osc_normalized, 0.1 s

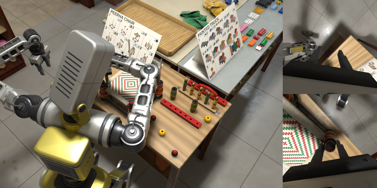R 412 91 871, 0 1 -100, -57 82 1, 40. L 349 379 942, 0 0 -100, 100 5 0, 54. Base. Camera -367 -395 1899, 59 20 -78, 32 -95 0

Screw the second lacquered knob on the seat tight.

[0.000, 0.000, 0.000, 0.000, -0.001, -0.111, 1.00, 0.000, 0.000, 0.000, 0.000, 0.000, 0.000, 0.02, 0.000, 0.000, 0.000]
